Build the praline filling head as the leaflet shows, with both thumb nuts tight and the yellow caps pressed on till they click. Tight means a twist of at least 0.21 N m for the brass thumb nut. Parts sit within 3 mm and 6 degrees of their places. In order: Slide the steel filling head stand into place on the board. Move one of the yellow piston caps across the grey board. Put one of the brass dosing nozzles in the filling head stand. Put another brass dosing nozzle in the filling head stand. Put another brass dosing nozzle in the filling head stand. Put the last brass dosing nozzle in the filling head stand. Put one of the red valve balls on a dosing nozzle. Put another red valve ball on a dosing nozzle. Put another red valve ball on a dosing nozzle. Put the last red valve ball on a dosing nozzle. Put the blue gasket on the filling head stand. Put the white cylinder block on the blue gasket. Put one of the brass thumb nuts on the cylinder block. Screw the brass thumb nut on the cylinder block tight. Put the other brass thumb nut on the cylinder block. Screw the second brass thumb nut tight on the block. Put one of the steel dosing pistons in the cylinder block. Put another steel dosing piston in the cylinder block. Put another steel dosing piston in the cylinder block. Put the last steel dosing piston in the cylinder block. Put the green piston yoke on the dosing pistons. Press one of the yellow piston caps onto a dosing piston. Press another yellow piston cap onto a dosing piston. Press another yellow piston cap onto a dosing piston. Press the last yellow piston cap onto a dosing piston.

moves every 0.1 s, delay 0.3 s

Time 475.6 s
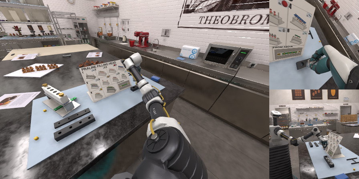C536 R504593436500600500508500600007t515534624i523556625m506556625r490540558l479540552e528582345 E442534

R502453485
R501463487
R502473488m500492496r500502499l500501500
R501483491
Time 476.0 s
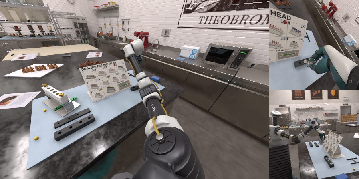C536 R505572430499600500508500600007t515534624i524555625m506556625r490541557l478541551e521575347 E442534

R501491495
hold
hold
hold
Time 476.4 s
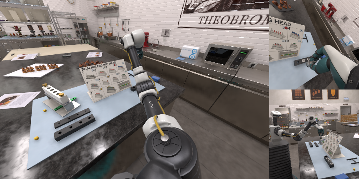C536 R505563427499600500508500600007t515534624i524555625m506556625r490543556l478542551e518571348 E442534

hold
B501500507
B504501518
B506502532
B509502544
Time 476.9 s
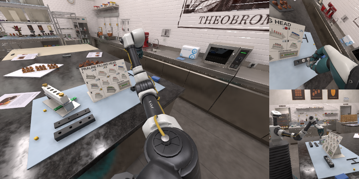C536 R505563427500600500508500600007t515534624i524555625m506556625r490543556l478542551e517571348 E442534

B511503556
R499498499 B513503565
B514504572
B515504578
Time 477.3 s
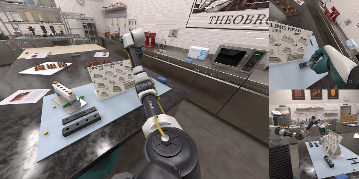C536 R505563427499600500508500600007t515534624i524555625m506556625r490543556l478542551e513571349 E442534

B516505581
B516505580
B515505578
B514504573
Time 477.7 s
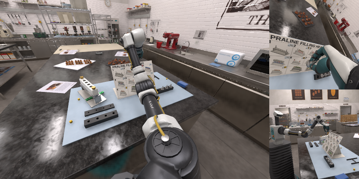C536 R505563427500600500508500600007t515534624i524555625m506556625r490543556l478542551e513571348 E442534

B513503565
B511503556
B509502545
B506502533
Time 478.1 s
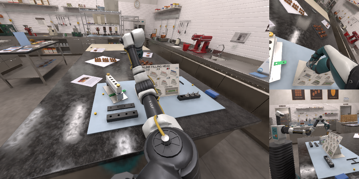C536 R505563426500600500508500600007t515534624i524555625m506556625r490543556l478542551e515571348 E442534

Rt499513496 B503501518
hold
hold
hold
